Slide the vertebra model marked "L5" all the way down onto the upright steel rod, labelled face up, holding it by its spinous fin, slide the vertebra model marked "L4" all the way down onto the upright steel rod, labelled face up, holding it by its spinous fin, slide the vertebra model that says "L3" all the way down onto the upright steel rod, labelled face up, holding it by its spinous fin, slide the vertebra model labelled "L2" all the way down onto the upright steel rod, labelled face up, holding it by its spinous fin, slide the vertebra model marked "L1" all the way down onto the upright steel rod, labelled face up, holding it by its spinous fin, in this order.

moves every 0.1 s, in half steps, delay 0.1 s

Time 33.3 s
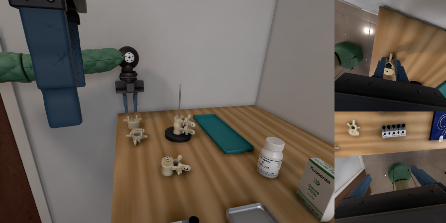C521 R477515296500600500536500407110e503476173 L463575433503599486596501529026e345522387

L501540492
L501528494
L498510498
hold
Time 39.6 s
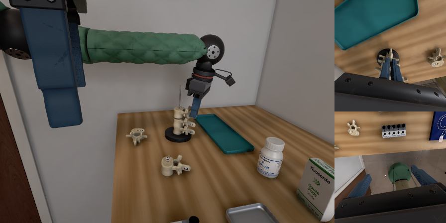C521 R477515296500600500536500407110e503475174 L524563399487599506460500408006e404499377

hold
hold
L498496498500500500520
hold
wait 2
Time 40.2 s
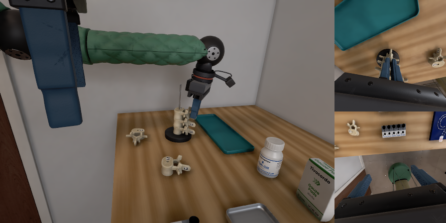C521 R477515296500600500536500407110e503475174 L524563399487599506460500409025e405499377

hold
hold
L503492493
L516482489
L526476480
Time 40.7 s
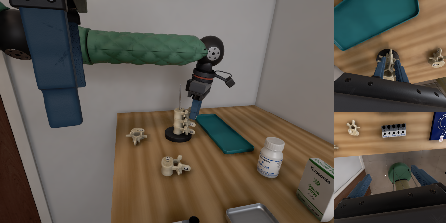C521 R476515296500600500536500407110e503475174 L525562398487599506460500409026e406498376

L528476473502498502500
L523478453505492507500e563478459
L522478429508488514500
L509488408507482520500
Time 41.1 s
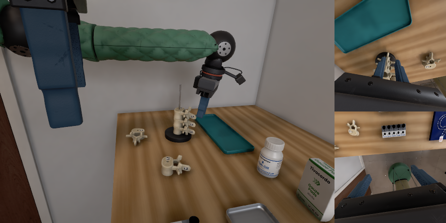C521 R477515296500600500536500407110e503475174 L531558389481598507464500407026e414495371

L492500391508476524500
L471522385507472526500
L458538378506470523500
L455544392502470521500
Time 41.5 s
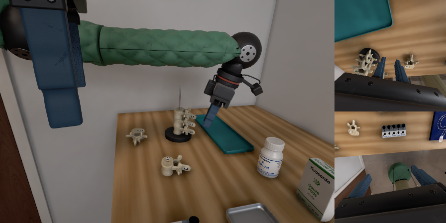C521 R477515296500600500536500407110e503475174 L527562367464593507482500402026e418501362

L461540415501476514500
L470534442500484510500
L477530469
L484524489
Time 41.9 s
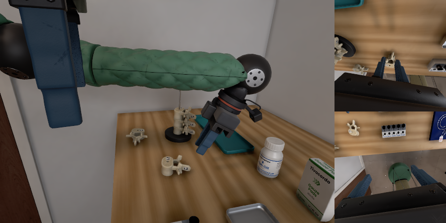C521 R477515296500600500536500407110e503475174 L520570354456590503494500400026e417509356

L491510496
L496500497500498500500
hold
L498496498500500500500
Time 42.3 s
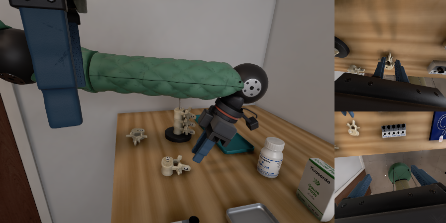C521 R477515296500600500536500407110e503475174 L520572354456590502495500400026e416510356

hold
L496498497
L492506499
L488516500
L482530501e510502490
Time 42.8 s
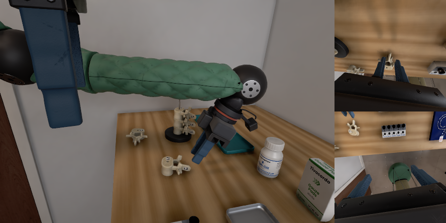C521 R477515296500600500536500407110e503475174 L518575354456590502495500400026e415511356

L478540500
L477538502
L484524499
L492510499
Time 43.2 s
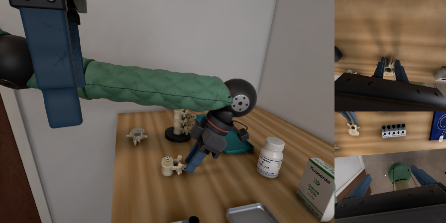C521 R477515296500600500536500407110e503475174 L515582354456590502495500400026e412513357

hold
hold
L499496496
L499496496500498500474
hold
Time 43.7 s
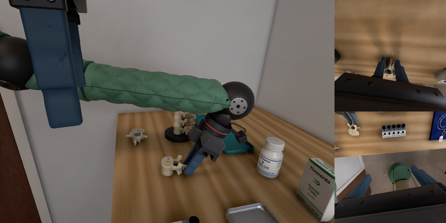C521 R477515296500600500536500407110e503475174 L515582354456590502495500400026e412514357

hold
hold
hold
hold
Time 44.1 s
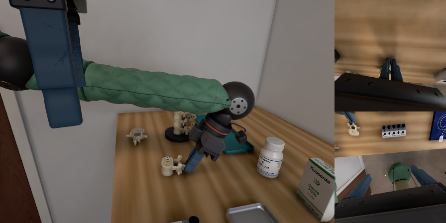C521 R477515296500600500536500407110e503475174 L515582354456590502495500400006e412514357

L496494497
L498482498
L498466500
L501442506500502500500e521470506
L503422517e524446525
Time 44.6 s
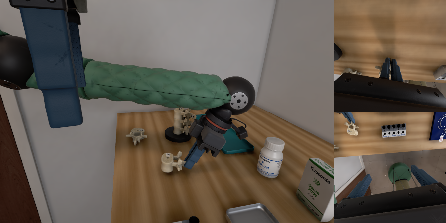C521 R477515296500600500536500407110e503475174 L515574355456590503494500400006e412512359

L507406538500502500500e530414544
L510400553500504502500e536394547
L513390570500506502500e537374550
L513386572500508500500e538366546
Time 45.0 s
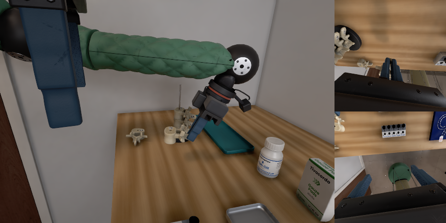C521 R477515296500600500536500407110e503475174 L517558365456590504491500400006e414493372

L514380578500510500500e535356539
L515382580500514500500e535382519
L517384585500522500500e534412502
L515400582500528500500e530438491
